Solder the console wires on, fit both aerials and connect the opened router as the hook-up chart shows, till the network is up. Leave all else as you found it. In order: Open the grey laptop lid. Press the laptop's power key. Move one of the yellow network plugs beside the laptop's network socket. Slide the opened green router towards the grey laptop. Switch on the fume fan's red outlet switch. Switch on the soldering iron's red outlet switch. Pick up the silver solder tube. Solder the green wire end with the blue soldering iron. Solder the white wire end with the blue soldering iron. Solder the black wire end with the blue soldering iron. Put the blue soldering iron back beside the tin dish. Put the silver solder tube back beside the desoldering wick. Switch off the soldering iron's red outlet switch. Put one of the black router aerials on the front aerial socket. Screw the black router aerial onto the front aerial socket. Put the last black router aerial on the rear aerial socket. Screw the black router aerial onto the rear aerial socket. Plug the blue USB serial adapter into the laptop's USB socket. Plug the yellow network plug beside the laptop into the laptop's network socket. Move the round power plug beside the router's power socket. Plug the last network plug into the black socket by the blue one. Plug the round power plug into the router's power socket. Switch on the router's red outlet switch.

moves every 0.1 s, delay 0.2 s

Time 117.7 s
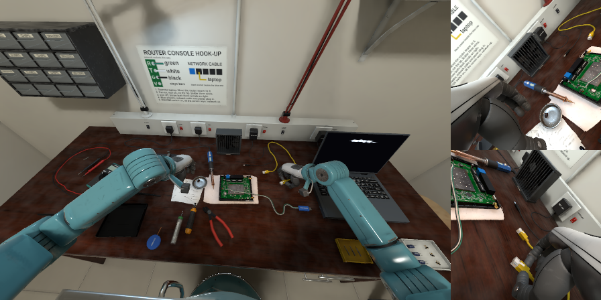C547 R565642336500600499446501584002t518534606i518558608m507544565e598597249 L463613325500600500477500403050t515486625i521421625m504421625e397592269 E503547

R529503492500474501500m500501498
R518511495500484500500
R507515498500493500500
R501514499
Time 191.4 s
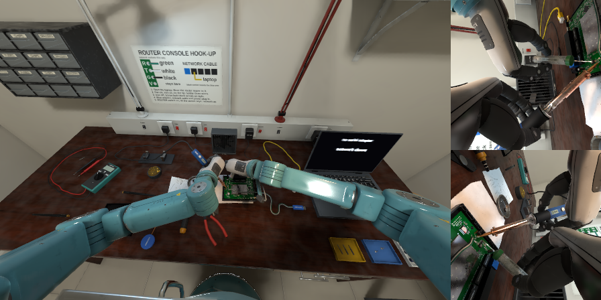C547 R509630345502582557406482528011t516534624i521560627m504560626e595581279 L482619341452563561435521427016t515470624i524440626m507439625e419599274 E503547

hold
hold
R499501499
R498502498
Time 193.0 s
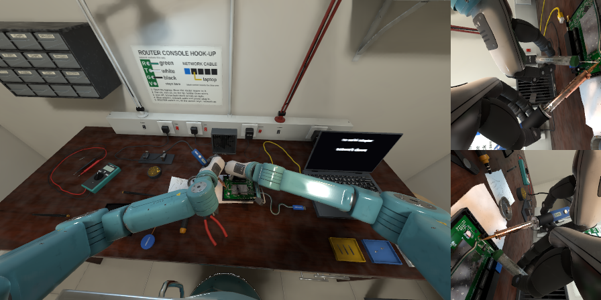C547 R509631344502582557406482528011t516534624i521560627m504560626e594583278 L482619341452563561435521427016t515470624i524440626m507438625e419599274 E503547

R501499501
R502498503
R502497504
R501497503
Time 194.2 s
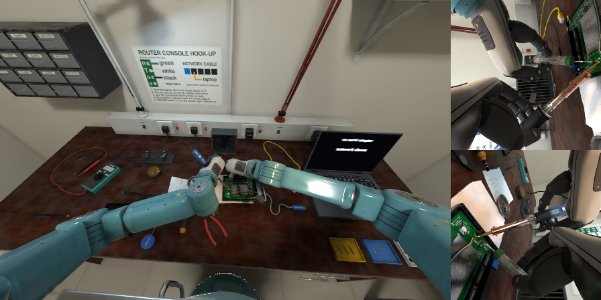C547 R509630346502582557406482528011t516534624i521560627m504560626e594581279 L482619341452563561435521427016t515470624i524440626m507439625e419599274 E503547

hold
hold
hold
hold
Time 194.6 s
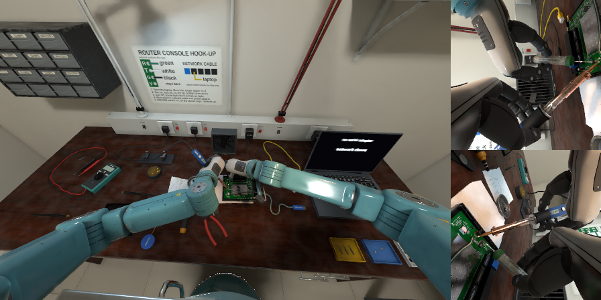C547 R509630346502582557406482528011t516534624i521560627m504560626e594581279 L482619341452563561435521427016t515470624i524440626m507439625e419599274 E503547

hold
hold
hold
hold
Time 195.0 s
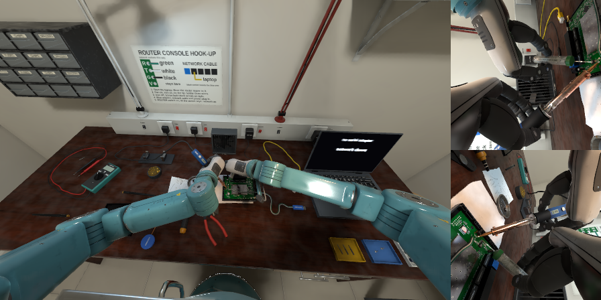C547 R509630346502582557406482528011t516534624i521560627m504560626e594581279 L482619341452563561435521427016t515470624i524440626m507439625e419599274 E503547

hold
hold
hold
hold
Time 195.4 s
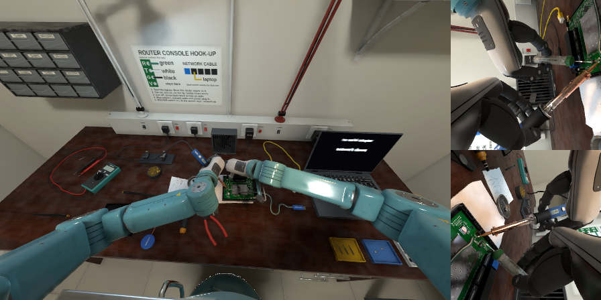C547 R509630346502582557406482528011t516534624i521560627m504560626e594581279 L482619341452563561435521427016t515470624i524440626m507439625e419599274 E503547

hold
hold
hold
hold
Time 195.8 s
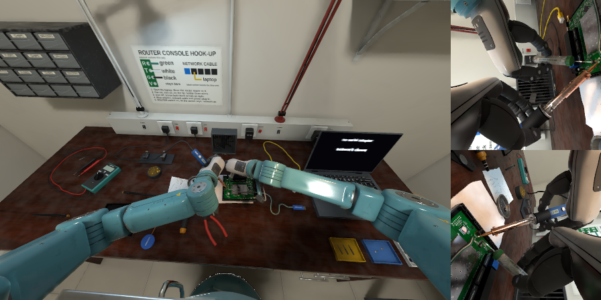C547 R509630346502582557406482528011t516534624i521560627m504560626e594581279 L482619341452563561435521427016t515470624i524440626m507439625e419599274 E503547

R499501498
R498502495
R498502495
R499502497
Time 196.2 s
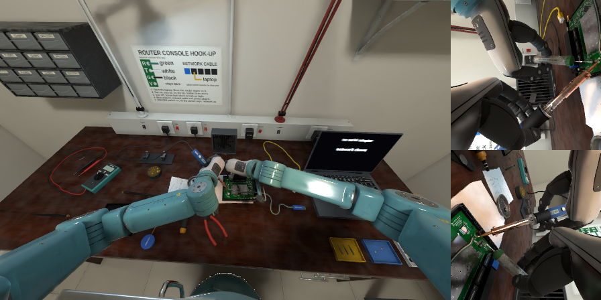C547 R509631345502582557406482528011t516534624i521560627m504560626e594582278 L482619341452563561435521427016t515470624i524440626m507439625e419599274 E503547

R499501498
hold
R500499501
R501498503
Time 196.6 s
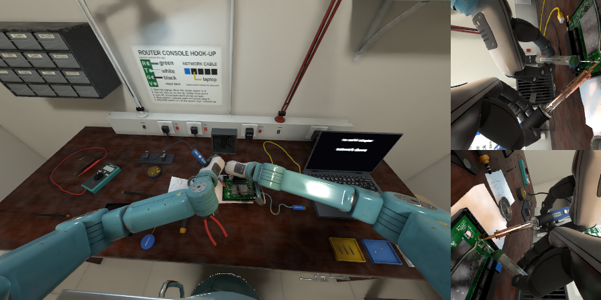C547 R509631344502582557406482528011t516534624i521560627m504560626e594583278 L482619341452563561435521427016t515470624i524440626m507438625e419599274 E503547

R502500503 L500502500
R502502502 L501503500
hold
L500501500
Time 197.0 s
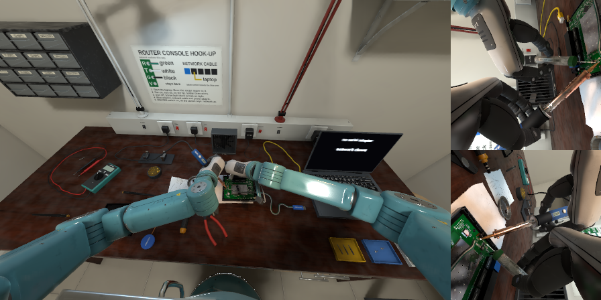C547 R509631345502582557406482528011t516534624i521560627m504560626e594582278 L482619341452563561435521427016t515470624i524440626m507439625e419599274 E503547

hold
hold
hold
hold
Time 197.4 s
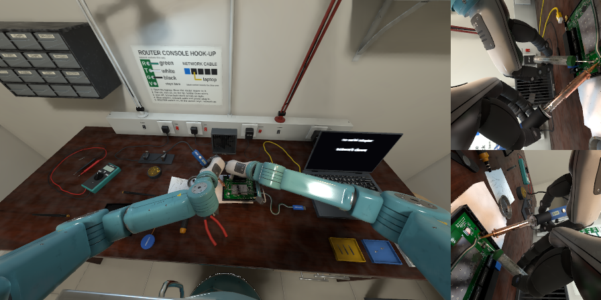C547 R509631345502582557406482528011t516534624i521560627m504560626e594582278 L482620341452563561435521427016t515470624i524440626m507439625e419599274 E503547

R501501500 L501500499
hold
hold
hold
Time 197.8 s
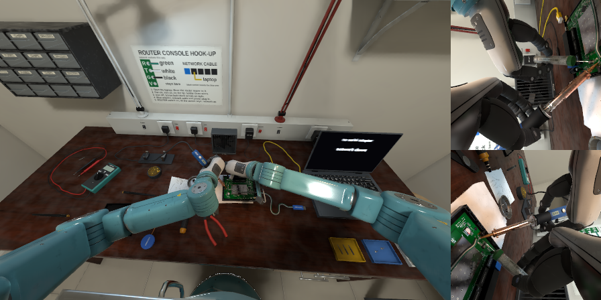C547 R509632345502582557406482528011t516534624i521560627m504560626e594582278 L482620341452563561435521427016t515470624i524440626m507439625e419599274 E503547

hold
hold
hold
hold
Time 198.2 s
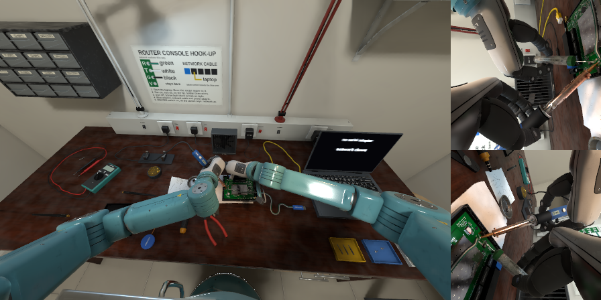C547 R509632345502582557406482528011t516534624i521560627m504560626e594582278 L482620341452563561435521427016t515470624i524440626m507439625e419599274 E503547

hold
hold
hold
hold
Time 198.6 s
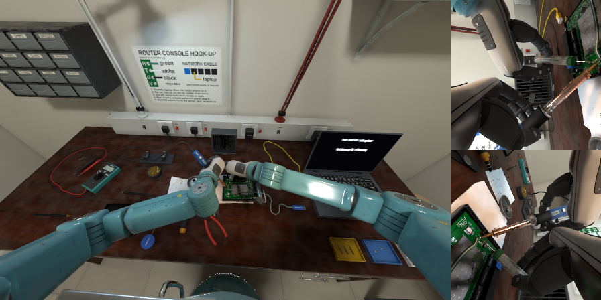C547 R509632345502582557406482528011t516534624i521560627m504560626e594582278 L482620341452563561435521427016t515470624i524440626m507439625e419599274 E503547

R500499500
hold
R500497500
R500496499
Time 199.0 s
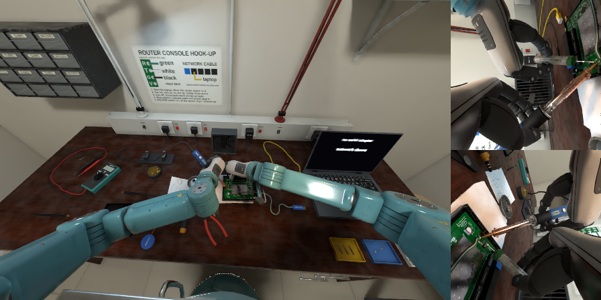C547 R509632345502582557406482528011t516534624i521560627m504560626e594582278 L482620341452563561435521427016t515470624i524440626m507439625e419599274 E503547

L499498500
L499497500
L499497499
L500498498
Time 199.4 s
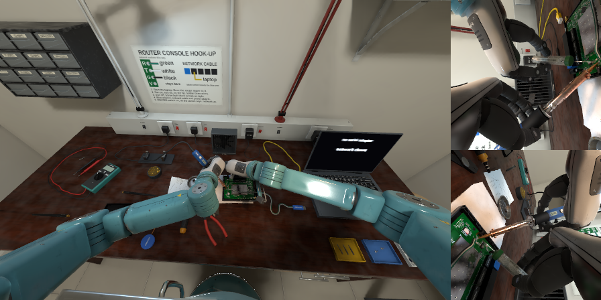C547 R509630345502582557406482528011t516534624i521560627m504560626e595582278 L482619341452563561435521427016t515470624i524440626m507439625e419599274 E503547

hold
hold
hold
hold
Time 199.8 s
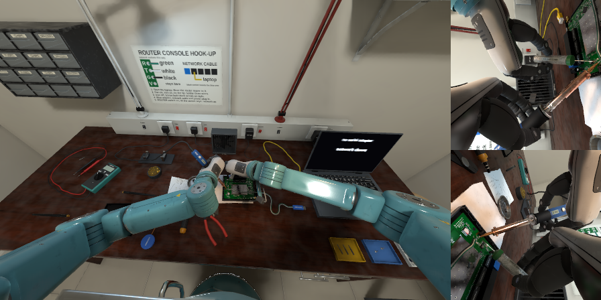C547 R509630345502582557406482528011t516534624i521560627m504560626e595582278 L482619341452563561435521427016t515470624i524440626m507439625e419599274 E503547

hold
hold
hold
hold
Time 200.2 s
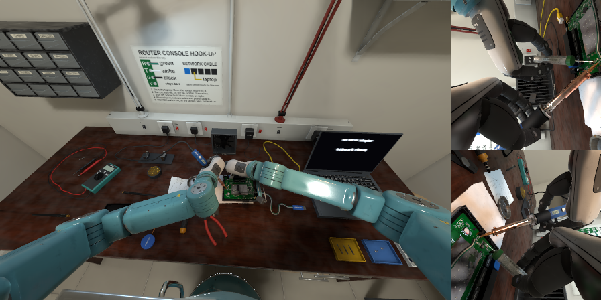C547 R509631345502582557406482528011t516534624i521560627m504560626e595582278 L482619341452563561435521427016t515470624i524440626m507439625e419599274 E503547

hold
hold
hold
hold
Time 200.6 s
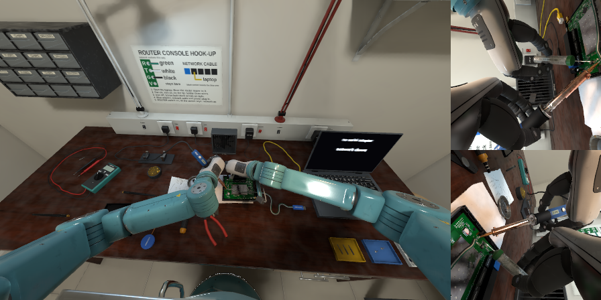C547 R509631345502582557406482528011t516534624i521560627m504560626e595582278 L482619341452563561435521427016t515470624i524440626m507439625e419599274 E503547

hold
hold
hold
hold
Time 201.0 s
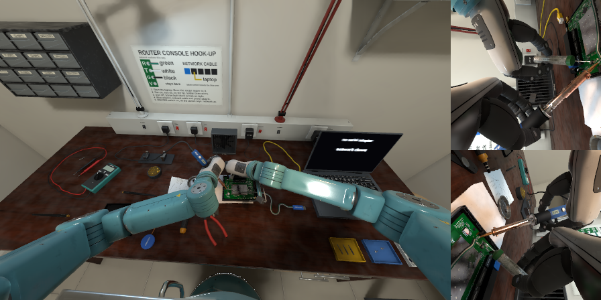C547 R509631345502582557406482528011t516534624i521560627m504560626e595582278 L482619341452563561435521427016t515470624i524440626m507439625e419599274 E503547

hold
hold
hold
hold
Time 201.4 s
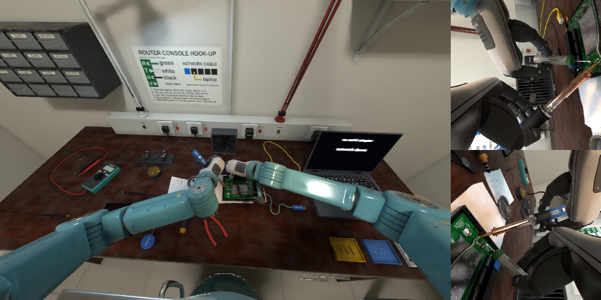C547 R509631345502582557406482528011t516534624i521560627m504560626e595582278 L482619341452563561435521427016t515470624i524440626m507439625e419599274 E503547

hold
hold
R499501498
R498502497
